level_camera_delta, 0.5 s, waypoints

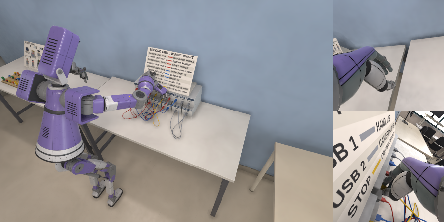R -55 988 1191, 6 99 9, 87 0 -49, 4, tips 17 34 124, 25 54 127, 7 51 125, -10 43 56. L -725 921 1368, 9 100 4, 22 2 -98, 25, tips 15 -27 125, 23 -67 126, 6 -67 125, -10 -40 66. Base. Camera 1113, -2 69 72, 100 3 0

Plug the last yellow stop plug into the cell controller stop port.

R504500508500500500496t502534484i493477490m498484491r500500500 L500500499500500500501t500501500r500500500 B500500499
